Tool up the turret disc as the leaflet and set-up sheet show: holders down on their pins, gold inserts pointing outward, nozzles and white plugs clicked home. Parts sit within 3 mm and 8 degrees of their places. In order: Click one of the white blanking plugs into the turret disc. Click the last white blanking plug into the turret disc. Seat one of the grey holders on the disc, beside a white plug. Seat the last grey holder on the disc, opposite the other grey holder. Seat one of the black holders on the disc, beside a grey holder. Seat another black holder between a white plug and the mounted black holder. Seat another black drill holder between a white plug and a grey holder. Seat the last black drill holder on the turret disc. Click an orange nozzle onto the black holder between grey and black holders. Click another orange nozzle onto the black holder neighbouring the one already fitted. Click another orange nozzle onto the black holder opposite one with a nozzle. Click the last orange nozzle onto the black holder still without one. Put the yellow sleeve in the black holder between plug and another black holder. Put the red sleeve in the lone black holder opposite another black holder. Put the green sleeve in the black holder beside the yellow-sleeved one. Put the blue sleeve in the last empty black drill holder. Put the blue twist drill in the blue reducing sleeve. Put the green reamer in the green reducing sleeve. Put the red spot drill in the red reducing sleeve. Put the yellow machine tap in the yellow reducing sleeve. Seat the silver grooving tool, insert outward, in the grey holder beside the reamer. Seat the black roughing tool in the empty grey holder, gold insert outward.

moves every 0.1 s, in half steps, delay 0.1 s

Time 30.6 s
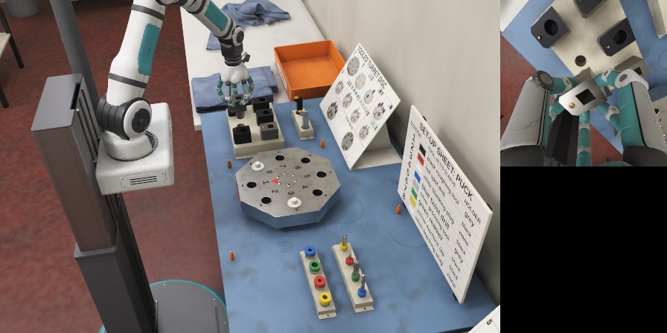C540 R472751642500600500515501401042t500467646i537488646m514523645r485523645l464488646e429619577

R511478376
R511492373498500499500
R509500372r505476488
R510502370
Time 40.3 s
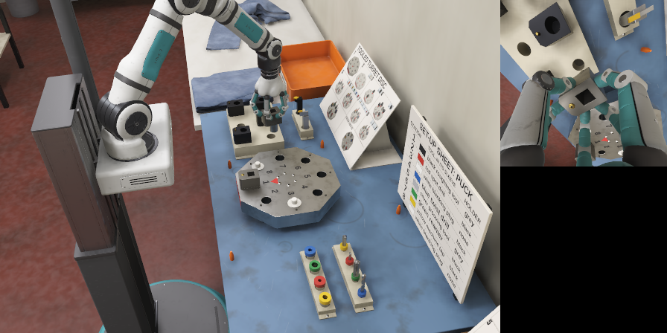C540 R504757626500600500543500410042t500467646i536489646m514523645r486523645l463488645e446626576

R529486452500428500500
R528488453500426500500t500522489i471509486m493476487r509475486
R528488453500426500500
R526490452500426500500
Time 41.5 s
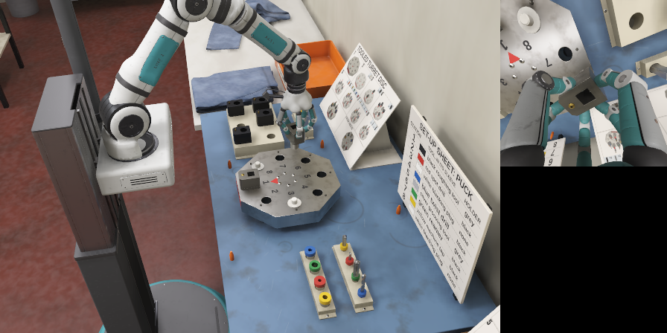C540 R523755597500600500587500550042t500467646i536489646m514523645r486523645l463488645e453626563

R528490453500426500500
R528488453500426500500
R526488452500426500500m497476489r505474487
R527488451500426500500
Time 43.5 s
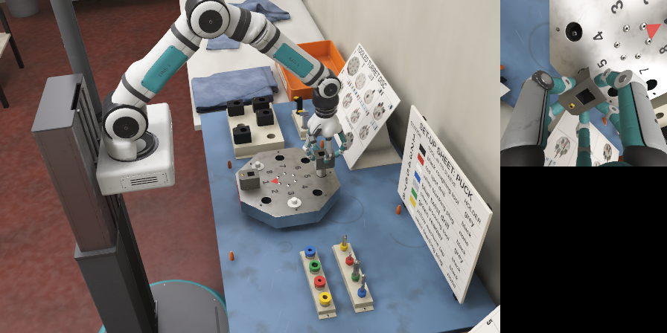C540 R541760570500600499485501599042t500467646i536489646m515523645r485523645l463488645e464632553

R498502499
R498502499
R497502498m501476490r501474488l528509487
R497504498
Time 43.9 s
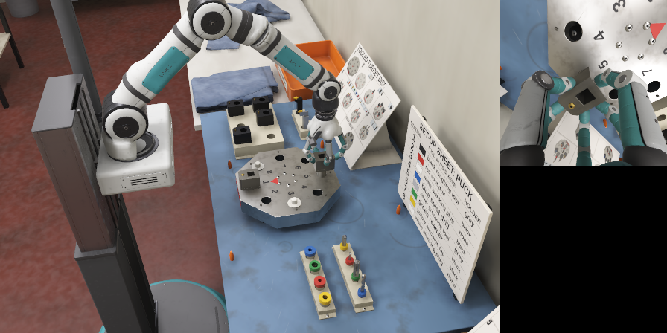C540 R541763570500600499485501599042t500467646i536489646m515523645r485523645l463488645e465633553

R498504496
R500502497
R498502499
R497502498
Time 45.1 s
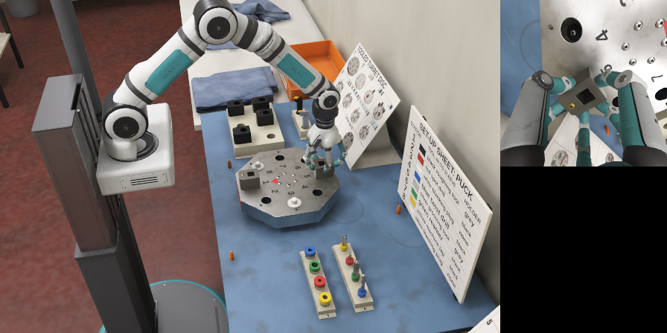C540 R541769570500600499485501599042t500467646i536489646m515523645r485523646l463488645e468637554

hold
R497500498t500514494i482506493m500486495r500485495l516505494
R497500498500498500500t500501500i498501500m500499500r500498500l502501500
R497498498t500499500i501500500m501500500r499500500l499500500
Rm501500500r499501500
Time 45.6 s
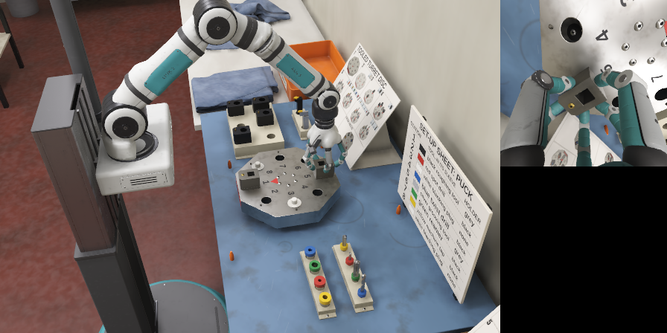C540 R541769570500600499484501599045t500465647i538488647m514524646r485524646l461487646e468637554

R498498499t500500499m502500500
R498492499t500500499i501500500m502500500r499500500l500500499
R496476502t500496500i504499500m504503500r497503500l497499500
R493458510t500491500i508497500m510510500r491510500l491497500
R481454538t500487500i510496500m511513501r489514500l488496501
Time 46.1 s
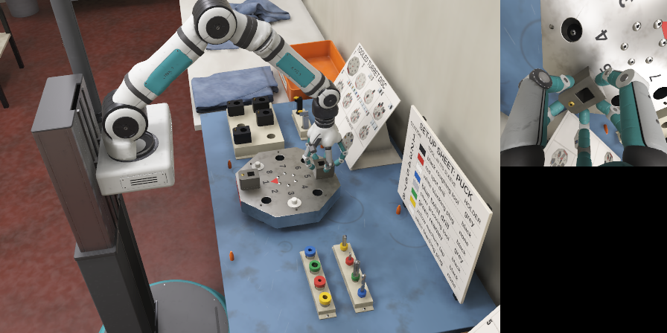C540 R541766571500600499484501599051t500462646i540488647m517526646r483526646l460487646e466635554

R467464568t500492500i506497500r491511500l492497501
R455482596i502499500l497499500
R449498611i499500500l501500500
R446506619t500501500i498501500l502501500
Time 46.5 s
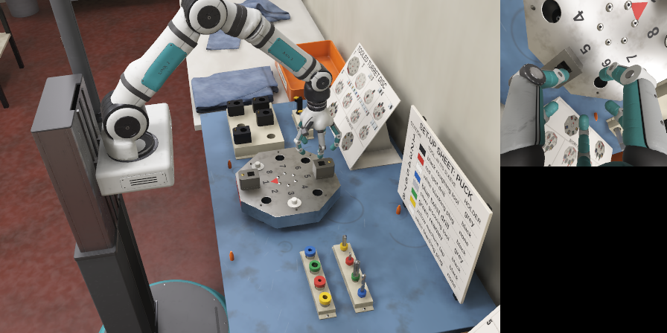C540 R533760587500600499484501599077t500452646i547485647m527537647r473538646l451484646e460631562

R446508619l503501500
R446508619l503501500
R445508618i499500500l503501500
R446506619
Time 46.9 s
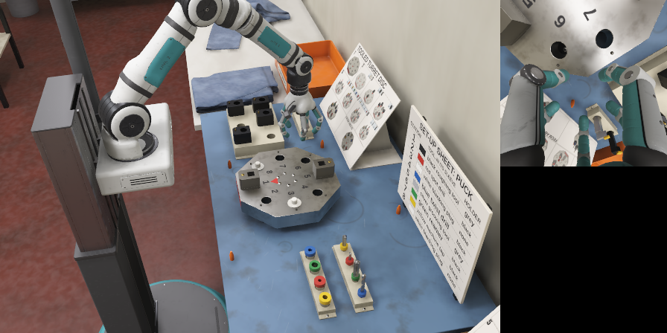C540 R522763613500600498484502599078t500453646i545486647m527538647r473538646l453485646e456633575

R446508619503502500500
R446508619
R445508618
R446506619
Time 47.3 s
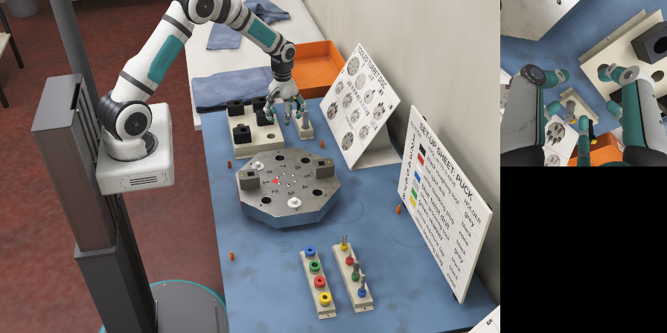C540 R510765640500600499485501599078t500453646i545485647m527538647r473538646l455485646e451638587

R446508619
R446508619
R446512616
R452524600
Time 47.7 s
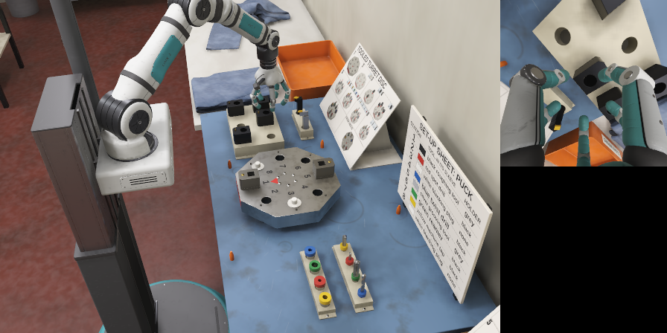C540 R498767666500600499485501599078t500453646i545485647m527538647r473538646l455485646e447648600

R461538580
R477544547
R490540518
R499522502
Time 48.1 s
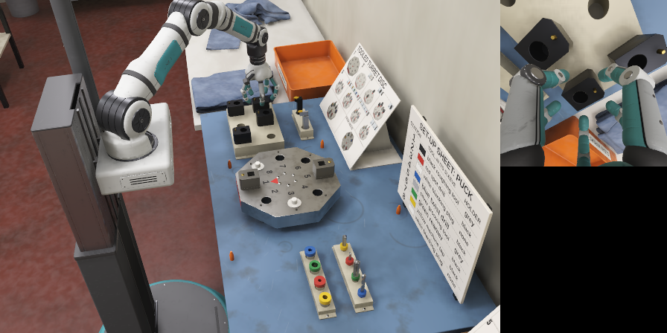C540 R491776681500600499485501599078t500453646i545485647m527538647r473538646l455485646e445659608

hold
hold
R498498496502500501500
hold
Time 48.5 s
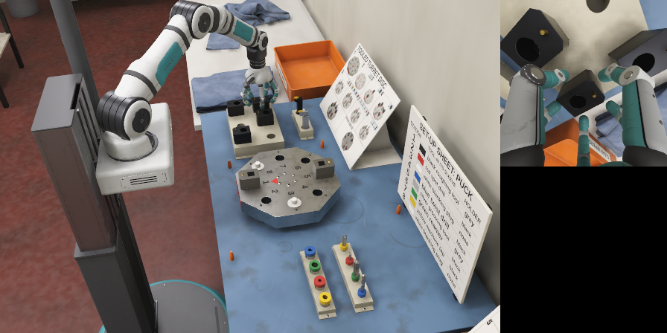C540 R491778681500600500485500599078t500453646i545485647m527538647r473538646l455485646e445660608

hold
Rt500501500i498500500m499498500r500499500l501500500
Rt500504500i495501500m497496500r502496500l504501500
R500498497
Rt500505500i495502500m497496500r503497500l504502500
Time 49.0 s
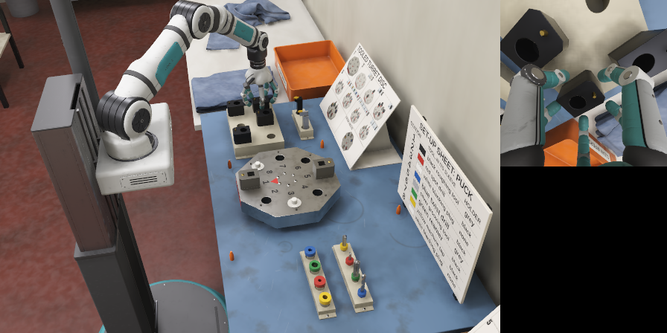C540 R491778681500600500485500599073t500455646i542486647m526536647r473536646l457486646e446660608

Rt500504500i495502500m497496500r503497500l504502500
Rt500504500i495502500m497496500r503497500l504502500
Rt500504500i495502500m497496500r502497500l504501500
Rt500504500i500501500m497496500r502497500l505501500
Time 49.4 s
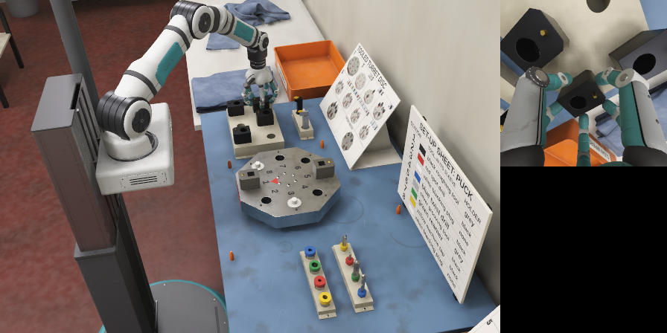C540 R491778681500600500485500599063t500460646i538488647m522531647r477533646l461488647e446660608

Rt500504500i501500500m497496500r502497500l500499500
Rt500504501m497496500r502497501
Rt500504500m497496500r502497500
Rt500505500m497496500r502496500
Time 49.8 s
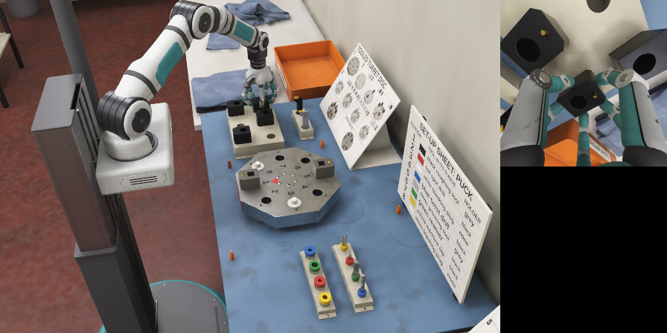C540 R491778681500600500485500599054t500465647i539488647m519527647r479530647l461487647e446660608

Rt500506500m501500500r503496500
Rt500501500m501500500r503496500
Rr503496500
Rt500509496i488503496m492488495r506491496l511504497
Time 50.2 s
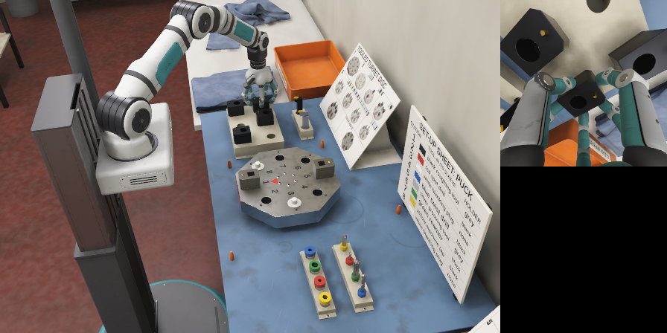C540 R491778681500600500485500599050t500467647i539488647m519527647r481526647l461487647e446660608

Rt500518492i477507491m485479489r512483490l522508492
Rt500524488i469510485m481473482r517476483l530510486
Ri471509487m484475484r515477485
Rm486475485r512477487l529508487
Rm488475485r510477487
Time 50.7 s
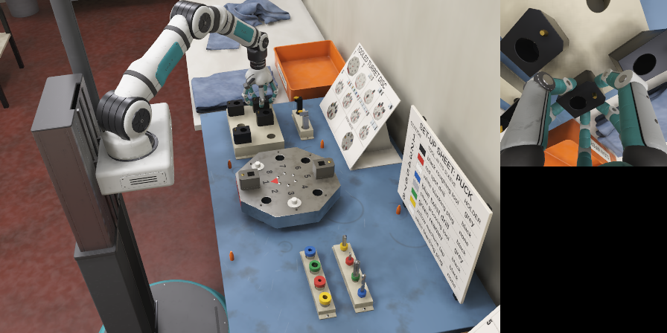C540 R491778681500600500485500599043t500469646i536489646m514525646r485524645l463488646e446660608

Rm489474485
hold
Rr509476487l529507487
hold
hold
Rm490473485r508476487
R500494497
R500492497
Rm491473486r507476488
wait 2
R497472498i471508487m493473486r506475488
R497450498
R498428499
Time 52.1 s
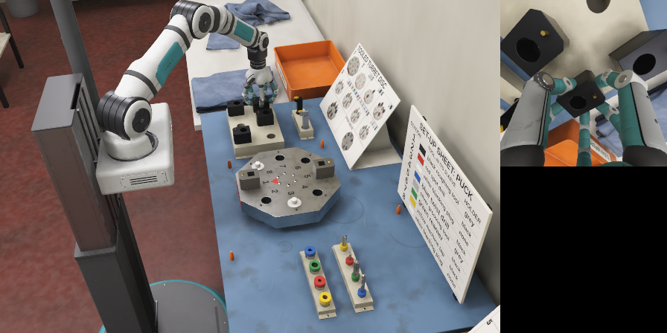C540 R491776681499600500485500599043t500469646i536489646m514524646r485524645l463488646e445657607

R501414496500502500500
R505406482500510500500
R512406465500522500500t500523489i471508486m494473486r505476488l530509486
R522428437500538500500
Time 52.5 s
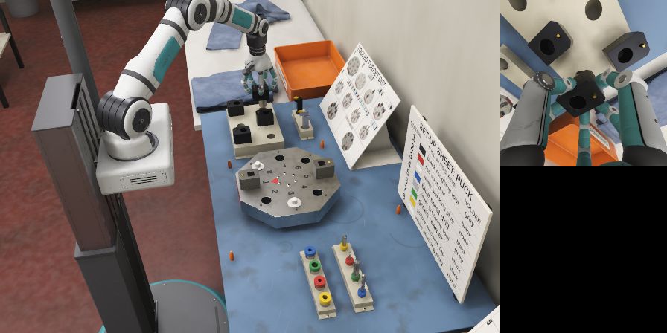C540 R492759679500600500490500600043t500468646i536489646m514524646r485524645l463488646e443646601

R530454419500554500500
R534478409498564499500m495473486r504475488
R533488411498570499500
R532494412500570500500
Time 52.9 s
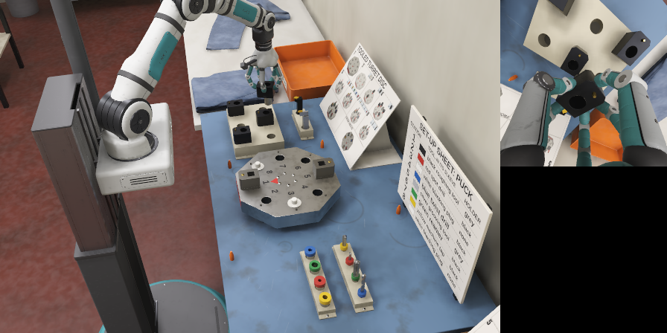C540 R500752662500600500531500595043t500468647i536489646m515524646r484524645l463488646e445637591

R532492412500570500500m496473487r503476489
R532492412497570500500
R532492412497570500500
R532492412500570500500
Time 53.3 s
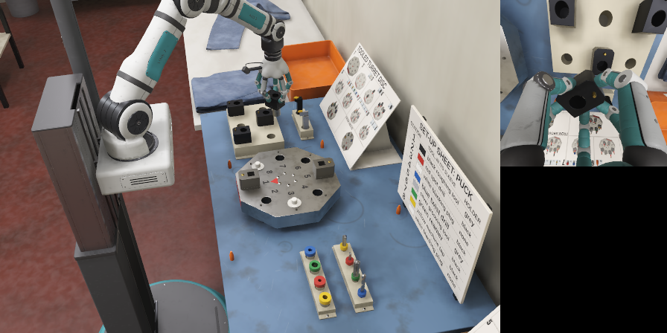C540 R507752644500600500575500566043t500468647i536489646m515524646r484524645l463488646e447632583

R532490412500570500500m497473487r502475489
R532492412498570499500
R532492412498570499500
R532492412500572500500m498473487r501476489
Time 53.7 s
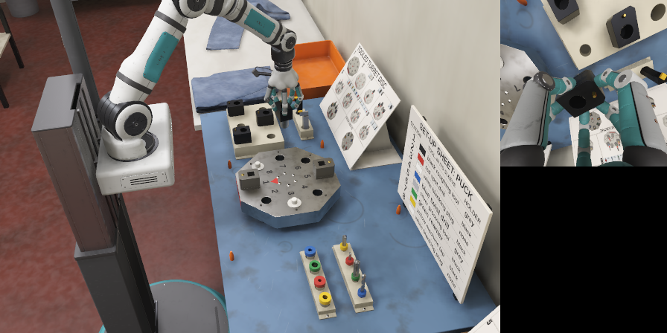C540 R515753625500600500598500519043t500468647i536488646m515524646r484524645l463488646e450628574

R533492411500572500500
R533492411500570500500
R534492409500566500500
R536496403497556500500i470509485m499473487r500475489
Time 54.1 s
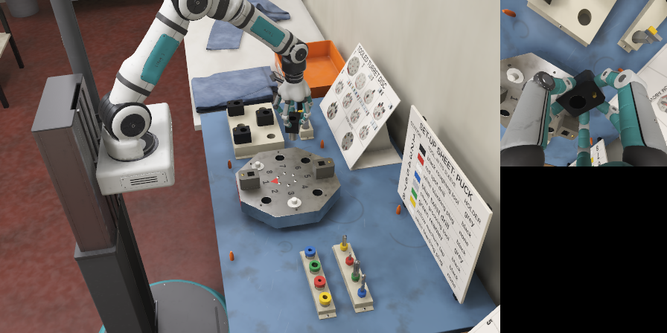C540 R523753606500600501594500466043t500468647i536488646m515524646r484523645l463488646e453627566

R535502405497544500500
R526512428500526500500
R515516457500510500500
R503510482
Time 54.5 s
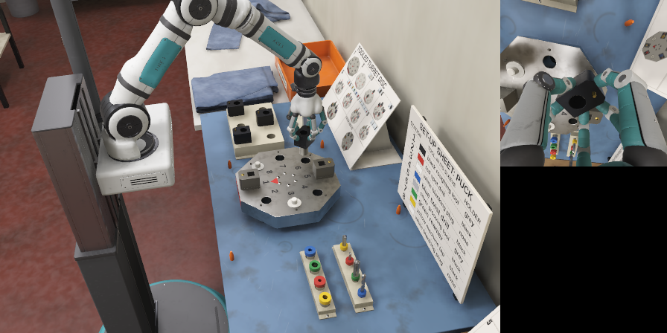C540 R530756589499600500581501441043t500468647i536488646m515524646r484523645l463487646e457628560

R499498494t500524488m499473488r499476490l531509485
hold
hold
R498492499
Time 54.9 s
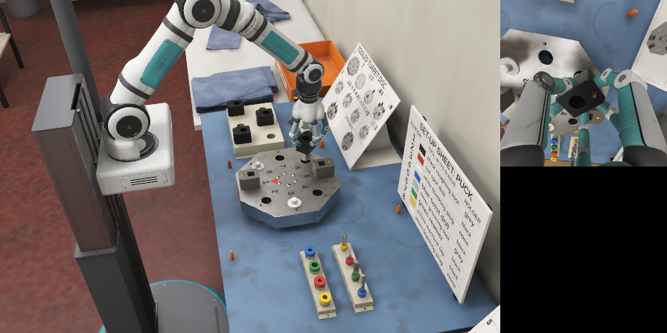C540 R530757588500600500581500441043t500468647i536488646m515524646r484523645l463487646e458628560

R498496499503498500500
R498500499
R497502498
R497502498
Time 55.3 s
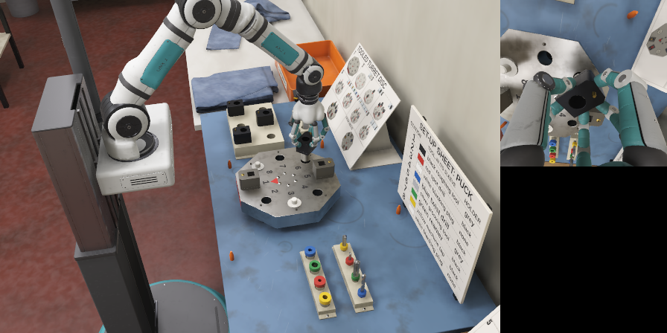C540 R530759588500600501581501442043t500468647i536488646m515524646r484523645l463487646e458629560

R497502498
R498502496
R500502497
R500502497
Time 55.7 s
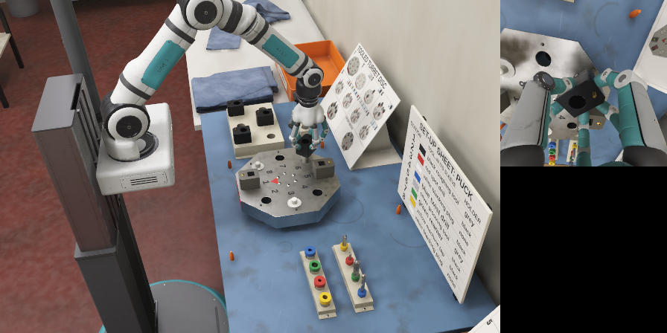C540 R530761588500600501581501442043t500468647i536488646m515524646r484523645l463487646e459630561

R498502499i470508485m500474489r499477490l531508485
R497502498
R497502498
R498502496
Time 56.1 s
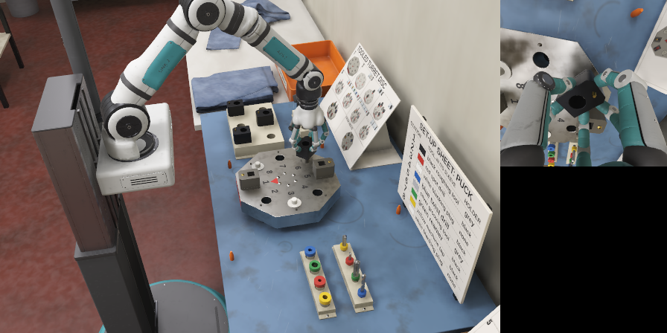C540 R530764588500600501581501442043t500468647i536488646m515524646r484523645l463487646e460631561

R500502497
R498502499
R497502498
R497500498
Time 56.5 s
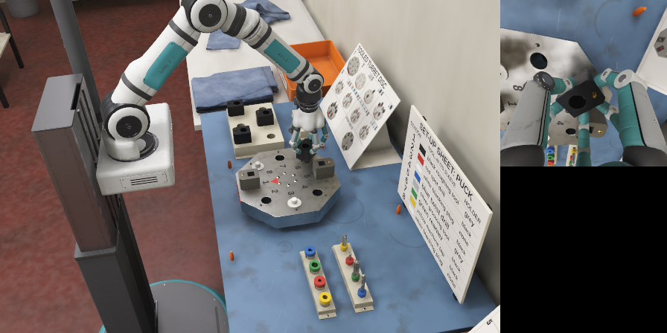C540 R530766588500600501581501442043t500468647i536488646m515524646r484523645l463487646e461632561

R498500496
R500502497
R498504499
R498502499i469507485r499477491l532508484
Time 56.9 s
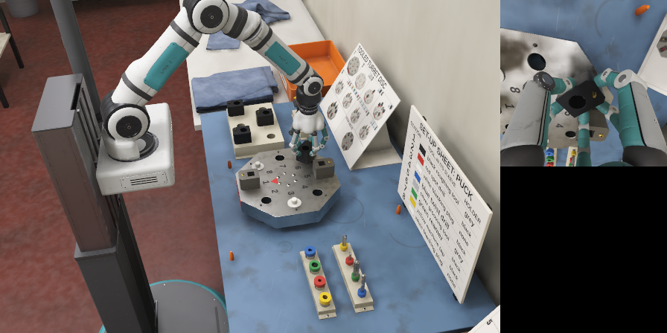C540 R530769588500600501581501442043t500468647i536488646m515524646r484523645l463487646e463634562

R497502498
R498500496
Rl531507486
hold
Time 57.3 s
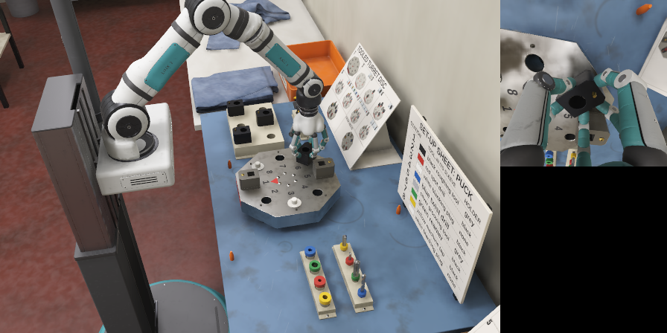C540 R530770588500600501581501442043t500468647i536488646m515523646r484523645l463487646e463634562

R497496498
Ri470507486l531507485
R497502498t500513495i484504494m498488495r502489496l517504494
R497500498t500499500i499500500m500499500r500499500l501500500
Ri501500500m501500500r499500500l499500500
R497498498m501500500r499500500
R497498498t500500499m501500500r499500500
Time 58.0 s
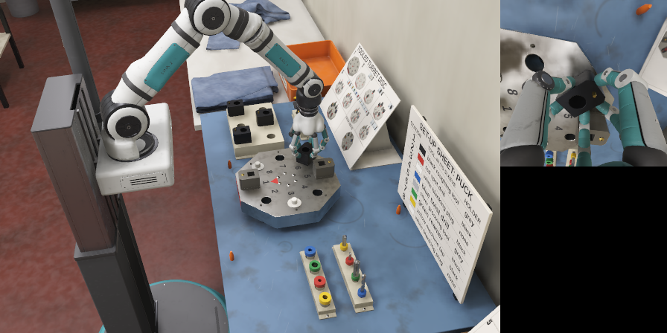C540 R530769588500600501581501442047t500466647i538488646m516526646r484525646l461487646e463634562

R497496498t500499500i500499500m501500500r498500500l500499500
R496486499t500495500i504498500m504503500r495504500l496498500
R496468502500498500500t500490500i509497500m510510500r490510500l491497500
R487456518500488500500t500488500i512496500m514515499r487514500l488497500
R476456544500474500500t500492500i508498500m511512500r492510501l492498500
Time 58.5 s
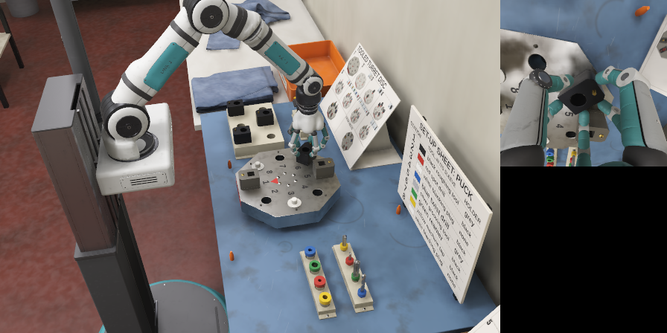C540 R530765589500600501582501443062t500459647i543486647m521531646r478531646l456485646e460631562

R467468565500456500500i503499500m504505500r497505501l497500500
R463484574500438500500i499501500l501501500
R460496575500426500500i497501500l502501500
R461500573502422501500i497501500m499499500l503501500
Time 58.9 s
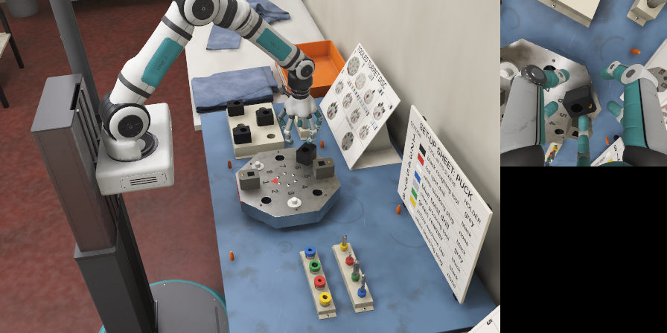C540 R523760603500600500597500478079t500453647i548484647m528539646r472539647l451484646e455629568

R461500573503422500500i497501500
R461500573501424498500l503501500
R461502573500424500500
R461502573500422500500
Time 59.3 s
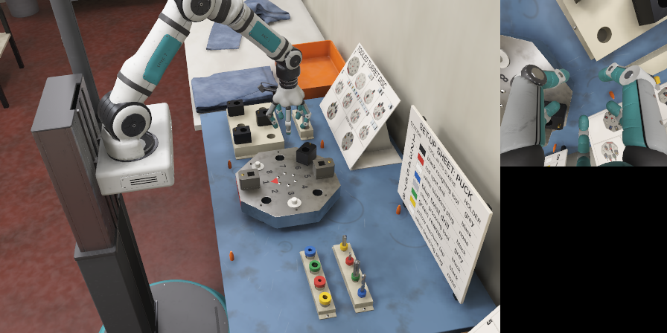C540 R514761620500600500594500535078t500453647i545485647m528538646r472538647l454485646e452631576

R463502574502422501500
R463500574502422501500
R461502573500424500500
R461500573501424498500
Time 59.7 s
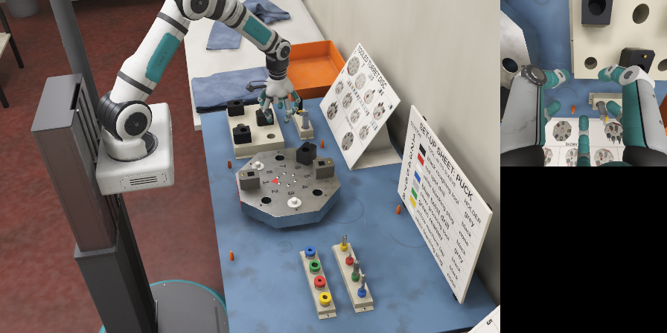C540 R506761636500600500558500581078t500453647i545485647m528538646r472538647l455485646e449634584

R461506573503422500500
R461514573502424501500
R464534565500434500500
R472554551500450500500
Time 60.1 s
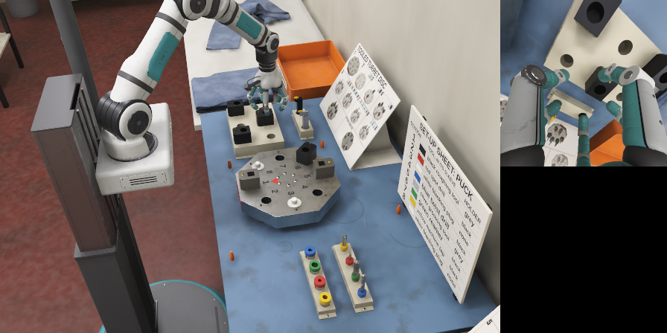C540 R498764652500600500505500600078t500453647i545485647m528538646r472538647l455485646e446639593

R481560531501468498500
R491552513503486500500
R497534500
hold
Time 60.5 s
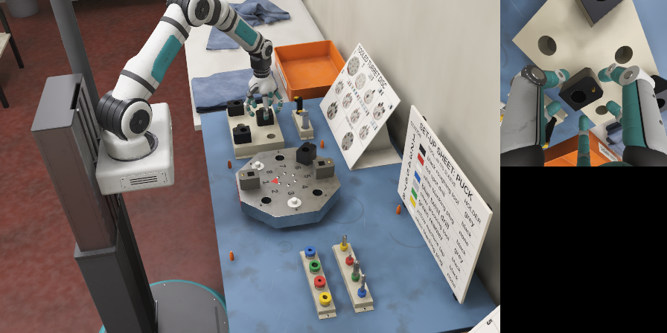C540 R495777659500600500485500599078t500453647i545485647m528538646r472538647l455485646e448647598

R500500497500500500500
hold
R497498498
hold
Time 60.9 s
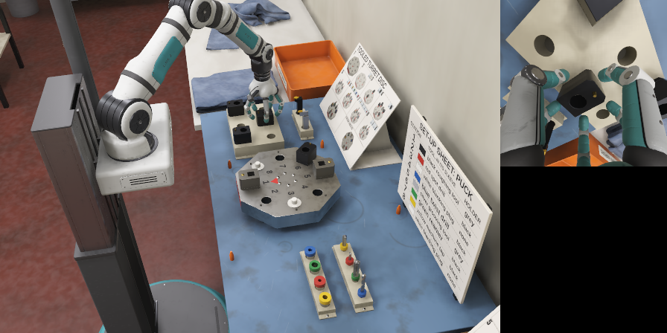C540 R495778659500600500485500599078t500453647i545485647m528538646r472538647l455485646e448647598

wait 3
Rt500504500i497501500m498497500r502497500l503501500
Rt500506500i495501500m497496500r503495500l505501500
R500498497
Rt500506500i495501500m497496500r503495500l505502500
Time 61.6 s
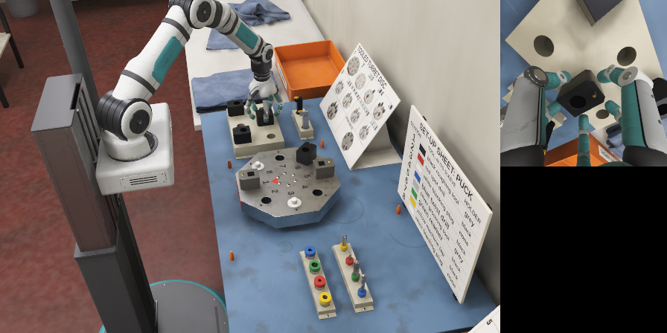C540 R495778659500600500485500599069t500458647i541486647m525535646r475535647l458486646e448647598

Rt500506500i495502500m498496500r503496500l504502500
Rt500506500m498496500r503496500l504502500
R497498498t500506500i495502500m498496500r503496500l504501500
Rt500506500i501500500m497497500r503496500l500499500
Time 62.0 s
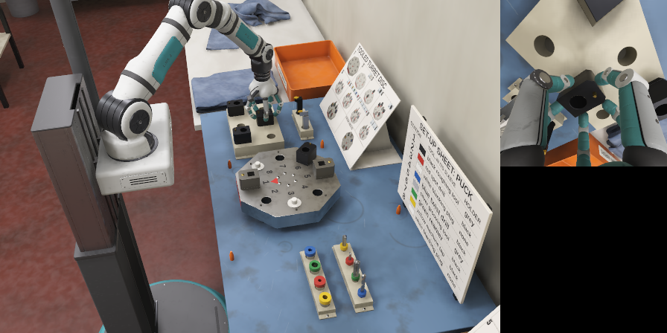C540 R495778658500600500485500599058t500465647i538488647m523531646r478530647l461488647e448647598

Rt500506500i501500500m497497500r503496500l500499500
Rt500501500m497497501r503495500
Rm498497501r503495500
Rm497496500r501499500
Rm496495499r500500499
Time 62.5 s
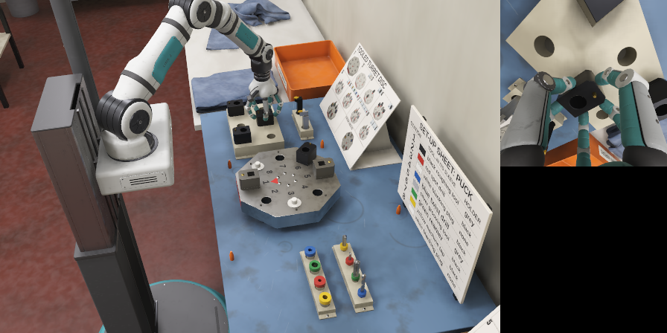C540 R495778659500600500485500599049t500466647i539488647m519526647r481526647l461487647e448647598

Rm496495499
Rt500507498i492502498m496494498r506492497l507503498
Rt500515494i481506493m490485492r512483492l519507493
Rt500523489i472509487m484477485r518475485l529510487
Rt500524488i471509486m484475483r516475484l531510486
Rt500523489i472508487m487476485l530509487
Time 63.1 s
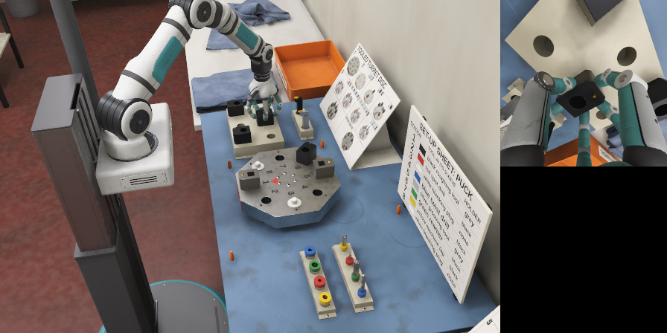C540 R495778658500600500485500599043t500468647i536489646m515524646r485524646l463488646e448647598

Rr513475485l529508487
Rt500522489m489476486r512475485
Rr511474485
hold
Ri472507487m490475486
R500492497
R500476497m491475486r510474485l530507487
R500456497
R498434499
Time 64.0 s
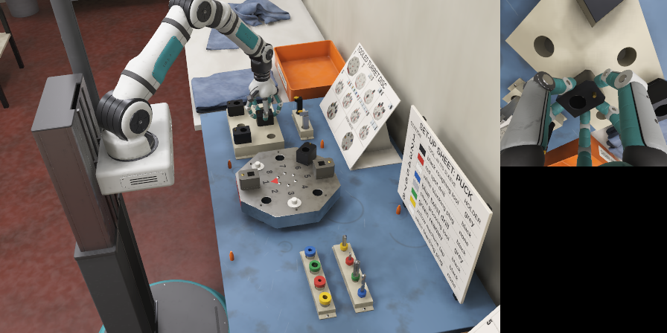C540 R495776658499600499485501599042t500468647i536489646m515524645r486524646l463488646e447645597

R499418494501502498500m492475487r509474486
R500418478500510500500
R507426459500524500500
R511446435500542500500m493475487r508474486l530508486
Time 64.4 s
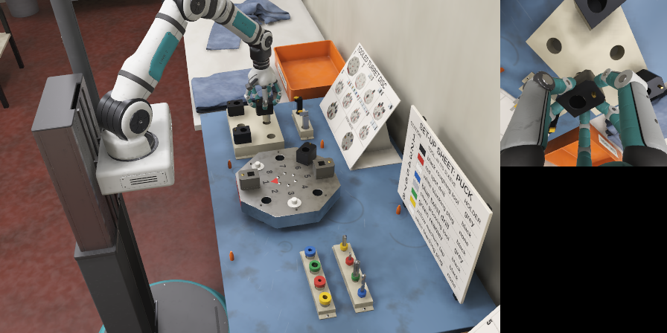C540 R495762656500600500490500600042t500468647i536489646m515523645r485523646l463488646e444635590

R515464420500558500500
R515480413500566500500
R515484413498568499500m494475488r507474486
R515486413498568499500
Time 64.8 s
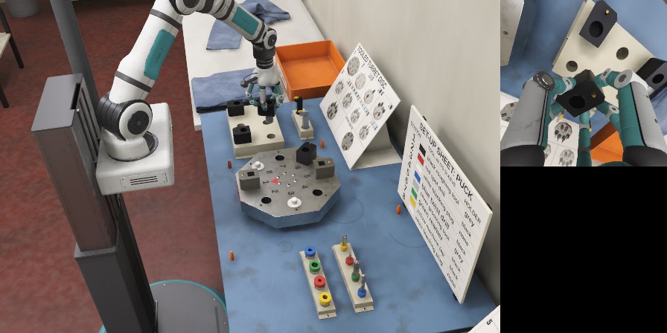C540 R499756639500600501534499594042t500468647i536488646m515523645r485523646l463488646e444628580

R512486413500568500500
R514488414499568502500
R515486413499568502500i471508487m495475488r506473487
R515486413498568499500
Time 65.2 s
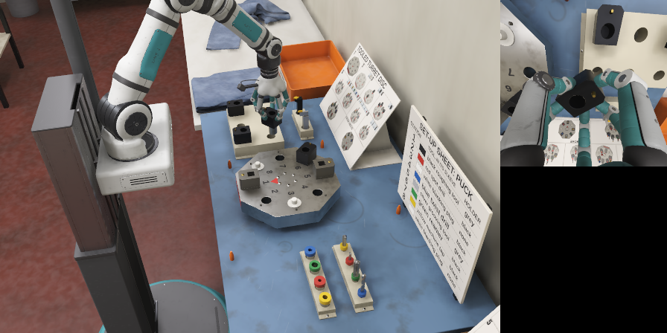C540 R503755620500600500576500565042t500468647i536488646m515523646r485523646l463487646e444623571

R513488412498566499500
R513492412500558500500i471509486m496475488r505473486
R515496415500546500500
R510508436497528500500
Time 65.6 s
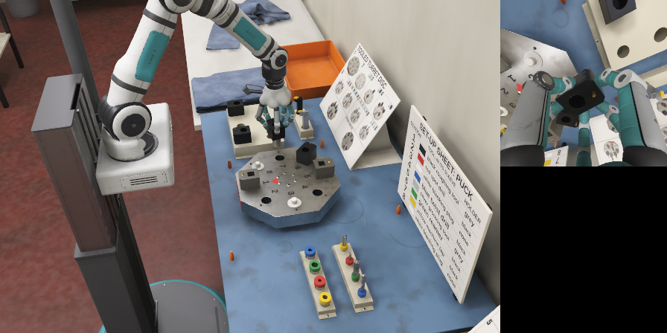C540 R506755602500600501597500524042t500467647i536488646m515523646r485523646l463487646e444620563

R505514462497512500500
R500508483500504500500m497476488r504474486l531509485
hold
hold
